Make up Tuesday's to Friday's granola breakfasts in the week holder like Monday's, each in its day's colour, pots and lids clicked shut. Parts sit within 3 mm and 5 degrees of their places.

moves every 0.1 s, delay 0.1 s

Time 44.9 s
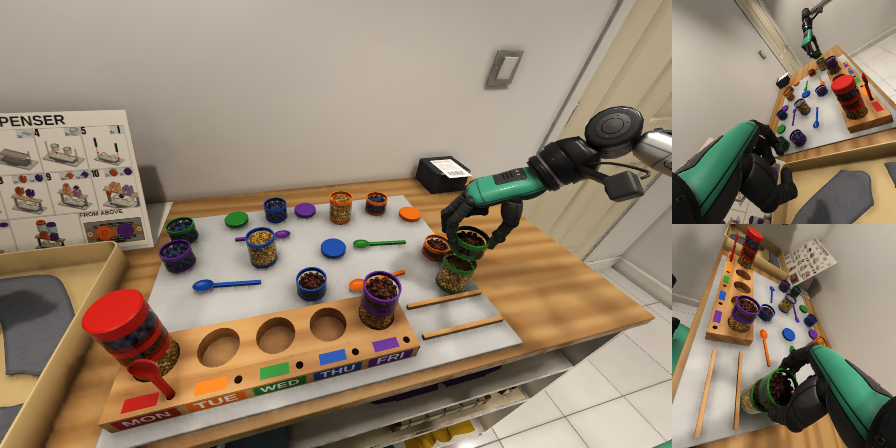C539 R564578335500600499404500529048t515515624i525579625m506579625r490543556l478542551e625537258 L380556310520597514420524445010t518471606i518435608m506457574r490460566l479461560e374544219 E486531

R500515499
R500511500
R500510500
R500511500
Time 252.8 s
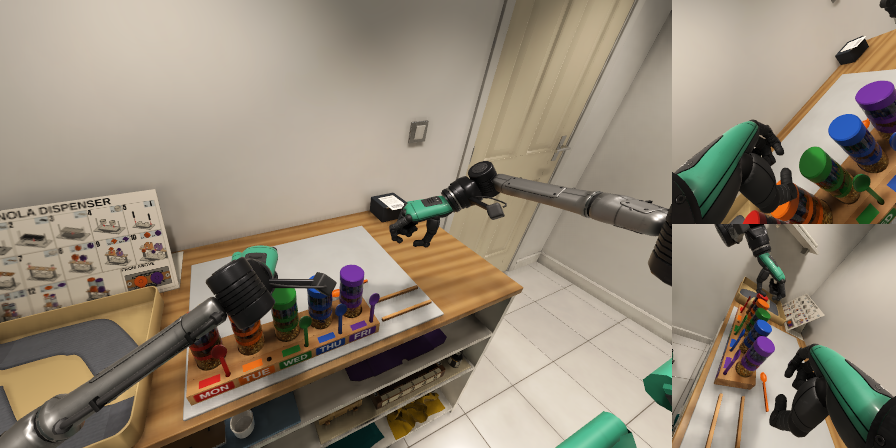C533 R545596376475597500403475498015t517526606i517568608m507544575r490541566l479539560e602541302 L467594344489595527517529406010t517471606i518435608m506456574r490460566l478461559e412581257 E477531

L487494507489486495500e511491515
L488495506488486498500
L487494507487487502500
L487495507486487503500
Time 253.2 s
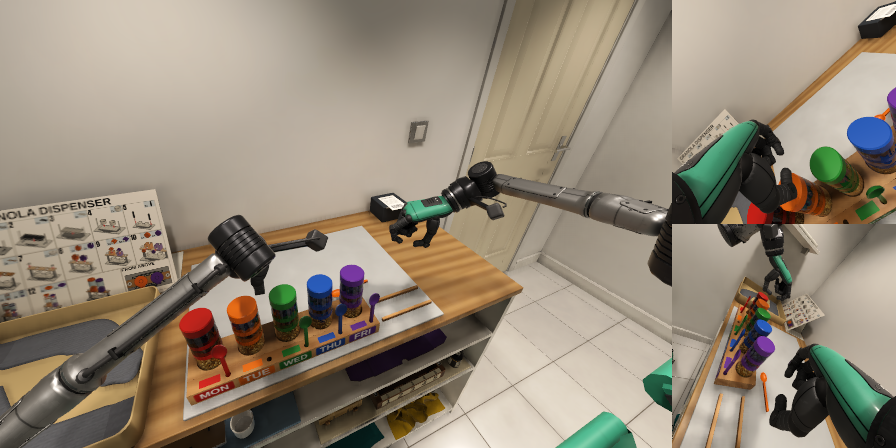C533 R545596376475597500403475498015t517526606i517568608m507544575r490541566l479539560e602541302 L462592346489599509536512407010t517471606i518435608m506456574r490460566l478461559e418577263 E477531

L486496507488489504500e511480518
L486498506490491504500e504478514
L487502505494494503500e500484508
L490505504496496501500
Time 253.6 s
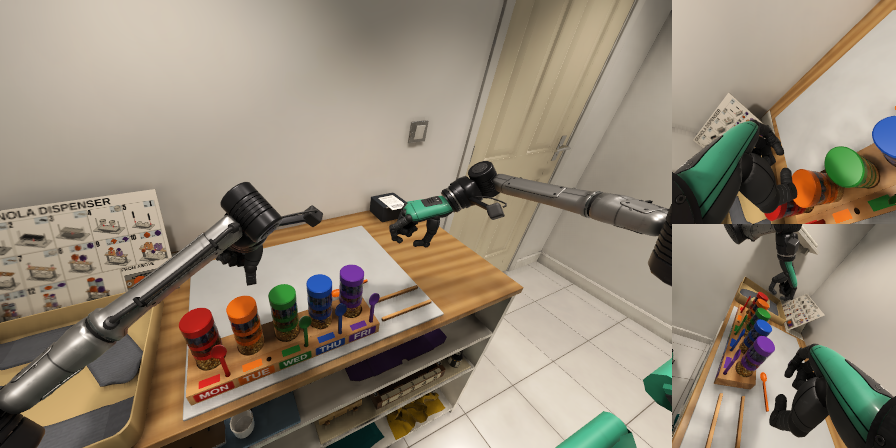C533 R545596376475597500403475498015t517526606i517568608m507544575r490541566l479539560e602541302 L456592348484598492548501412010t517471606i518435608m506456574r490460566l478461559e420569269 E477531

L494505502
hold
hold
hold
B500498500
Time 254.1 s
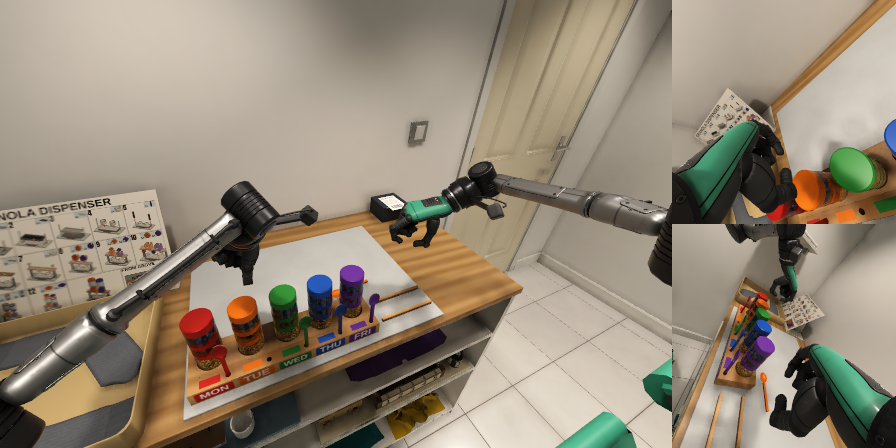C533 R545596376475597500403475498015t517526606i517568608m507544575r490541566l479539560e602541302 L455593349484598490549499413010t517471606i518435608m506456574r490460566l478461559e421569269 E477531

B502491500
B505481500
B507470500
B509460500
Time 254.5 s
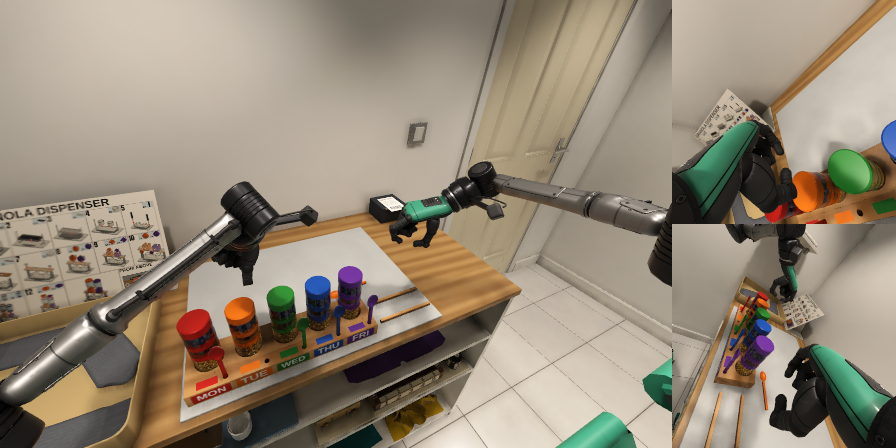C532 R546596376475597500403475498015t517526606i517568608m507544575r490541566l479539560e605541305 L455593349485598491549500413010t517471606i518435608m506456574r490460566l478461559e424569271 E477531

B511452500
B513446500
B514441500
B514439500
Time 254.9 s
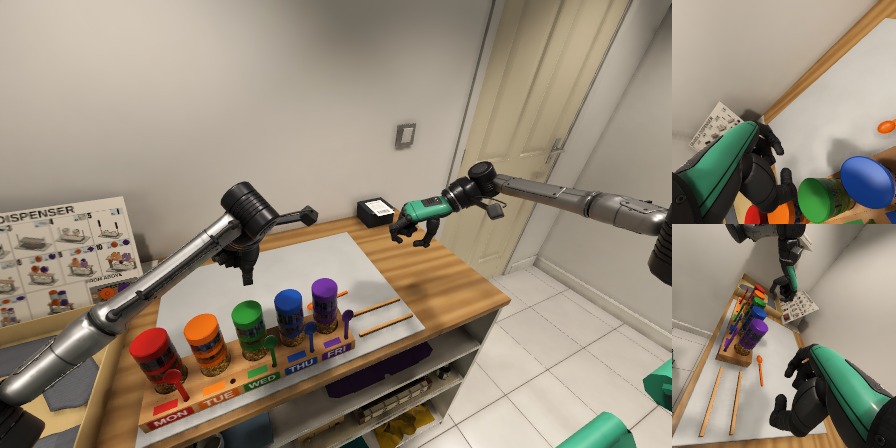C533 R545596376475597500403475498015t517526606i517568608m507544575r490541566l479539560e605541304 L455593349484598491549500413010t517471606i518435608m506456574r490460566l478461559e423569271 E477531

B514438500
B514440500
B514442501
B512447500
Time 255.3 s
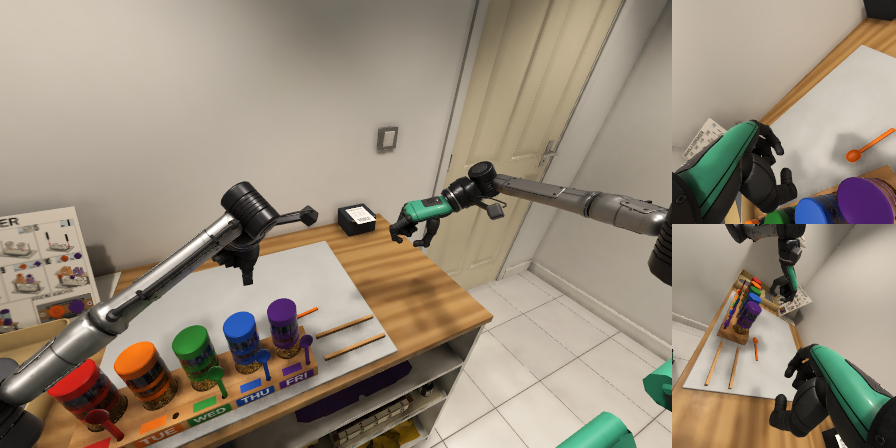C533 R545596376475597500403475498015t517526606i517568608m507544575r490541566l479539560e604541304 L455593349484598491549500413010t517471606i518435608m506456574r490460566l478461559e423569271 E477531

B511454500
B509462500
B507471500
B504482500
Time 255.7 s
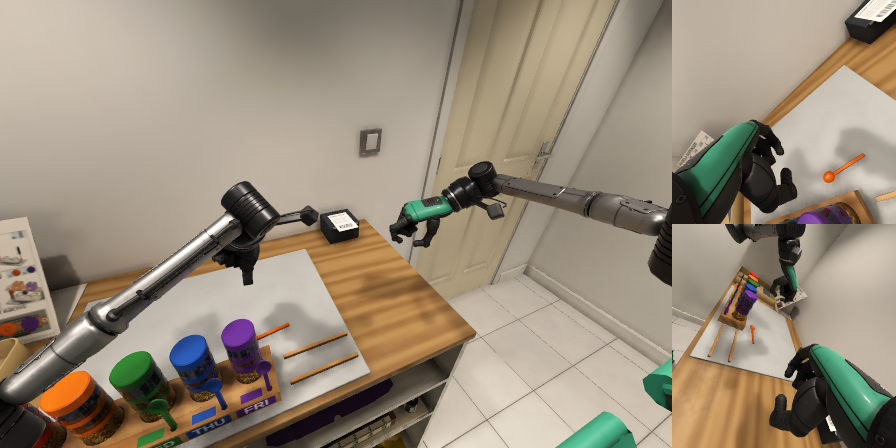C533 R545597376474597500403474498015t517526606i517568608m507544575r490541566l479539560e602541302 L455593349484598490549500413010t517471606i518435608m506456574r490460566l478461559e421569269 E477531

B502492500
hold
hold
hold
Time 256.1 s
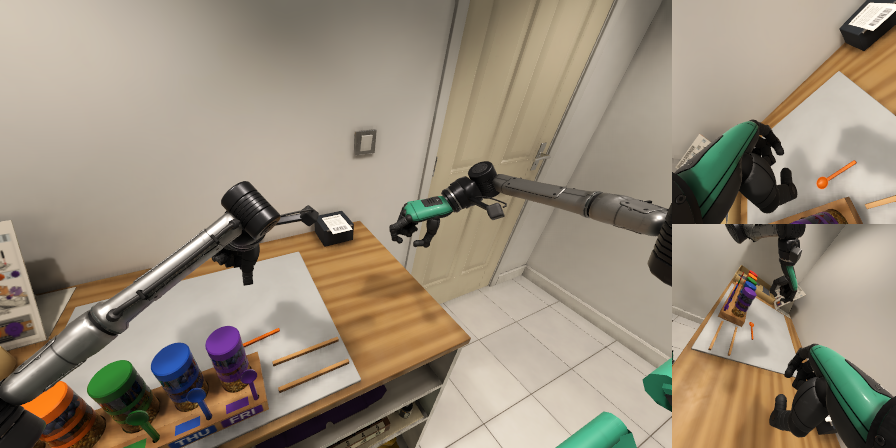C533 R545596376475597500403475498015t517526606i517568608m507544575r490541566l479539560e602541302 L455593349484598491549500413010t517471606i518435608m506456574r490460566l478461559e421569269 E477531

hold
hold
hold
hold
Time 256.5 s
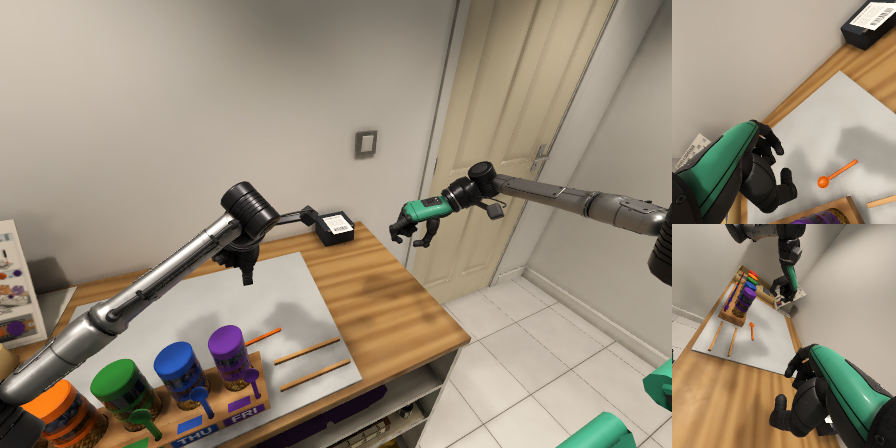C533 R545596376475597500403475498015t517526606i517568608m507544575r490541566l479539560e602541302 L455593349484598491549500413010t517471606i518435608m506456574r490460566l478461559e420569269 E477531

hold
L499508499
L500518500
L500532500
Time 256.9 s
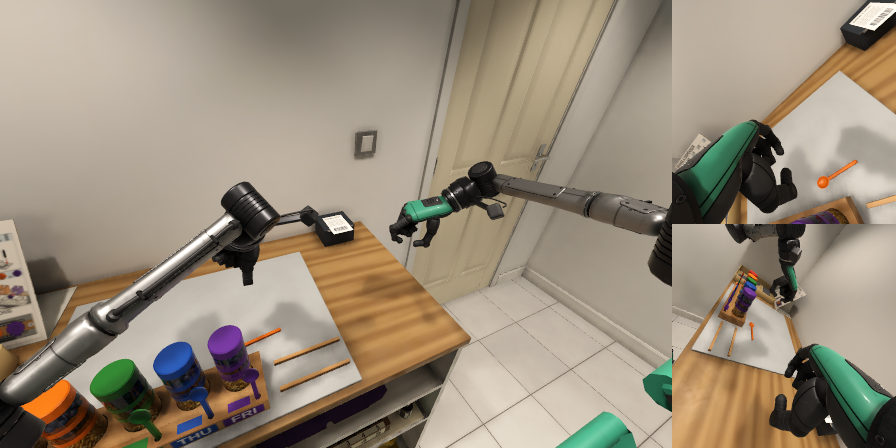C533 R545596376475597500403475498015t517526606i517568608m507544575r490541566l479539560e602541302 L455595349484598491549500413010t517471606i518435608m506456574r490460566l478461559e421570269 E477531

L500541499
L500550498
L500552498
L499552499e503516491
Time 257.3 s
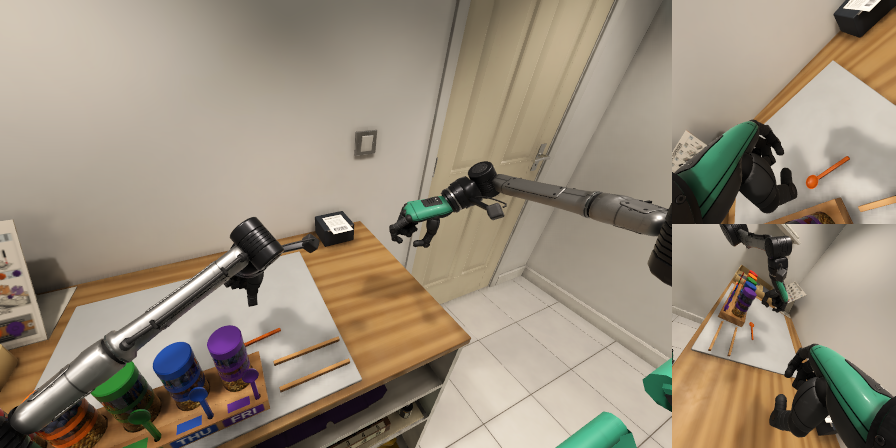C533 R545596376475597500403475498015t517526606i517568608m507544575r490541566l479539560e602541302 L455613349484598490549499413010t517471606i518435608m506456574r490460566l478461559e422578264 E477531

L500550499e504513492
L500544499
L500535499
L500525499
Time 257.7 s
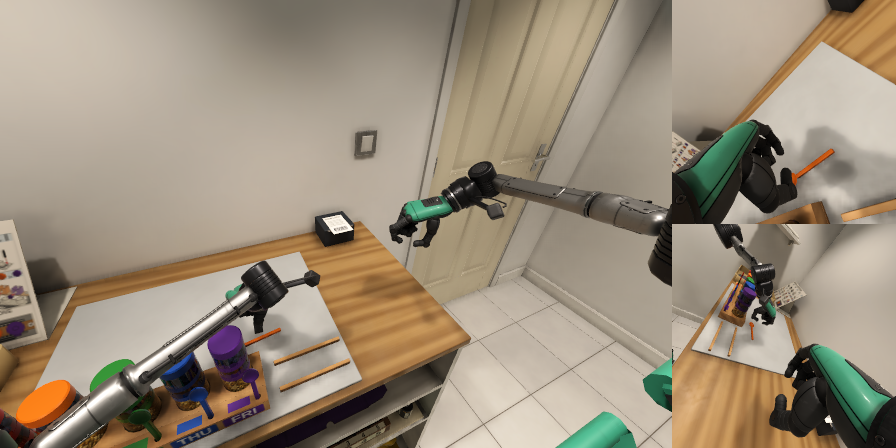C533 R545596376475597500403475498015t517526606i517568608m507544575r490541566l479539560e602541302 L455632349484598490549499413010t517471606i518435608m506456574r490460566l478461559e424583262 E477531

L500516499
L500508499
hold
hold
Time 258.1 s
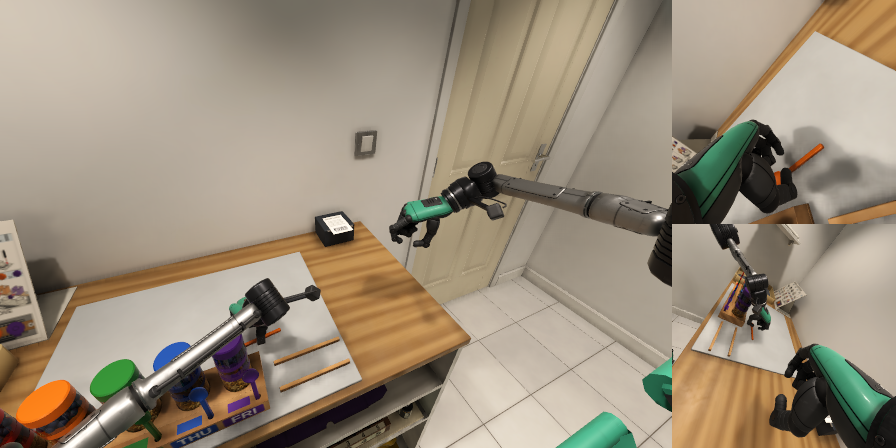C533 R545596376475597500403475498015t517526606i517568608m507544575r490541566l479539560e602541302 L455639348484598490549499413010t517471606i518435608m506456574r490460566l478461559e425584261 E477531

L500508501500500501500
L501517502
L501520501501500501500
L501516501
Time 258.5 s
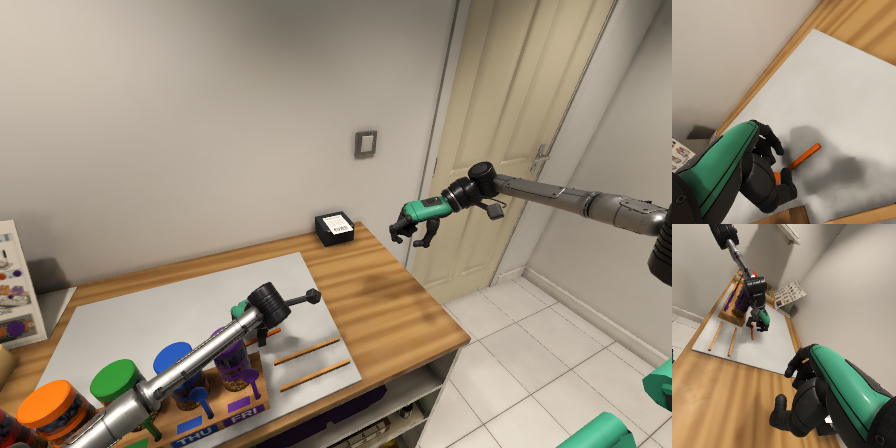C533 R545596376475597500403475498015t517526606i517568608m507544575r490541566l479539560e602541302 L455643349483598490549500413010t517471606i518435608m506456574r490460566l478461559e427586261 E477531

L500513500
L500509500500500500500
L499505499
Li500500501
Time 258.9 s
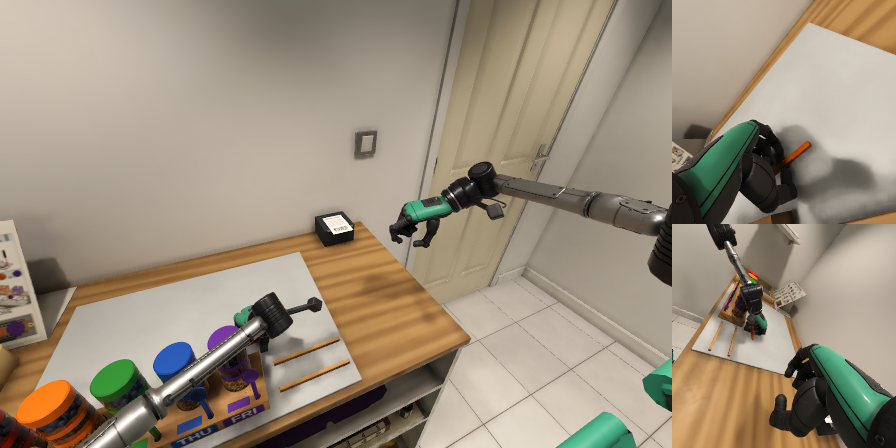C533 R545596376475597500403475498015t517526606i517568608m507544575r490541566l479539560e602541302 L455647350483598491549501413010t517471606i518435607m506456574r490460566l478461559e428587261 E477531

hold
hold
L500501499t500495500i500504501
L500500499
hold
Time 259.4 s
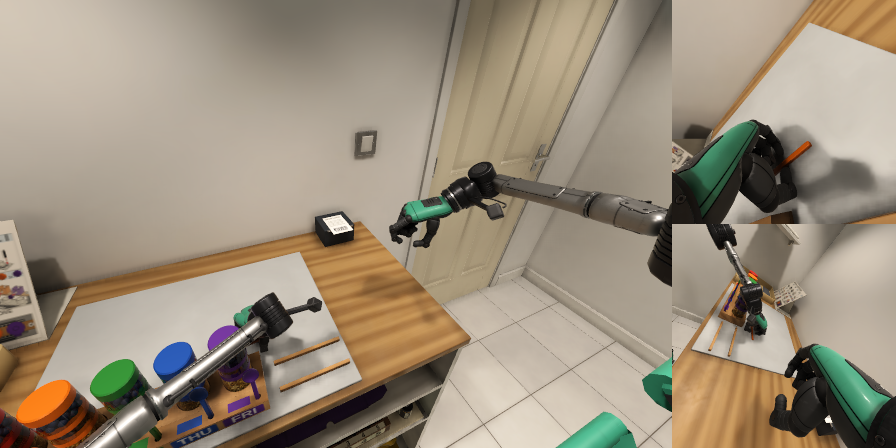C533 R545596376475597500403475498015t517526606i517568608m507544575r490541566l479539560e602541302 L455647350483598492549501413006t517468606i518437607m506456574r490460566l478461559e428587261 E477531

Li500505500
Lt500499500
Lt500499500i500505500
Lt500498500i500504500
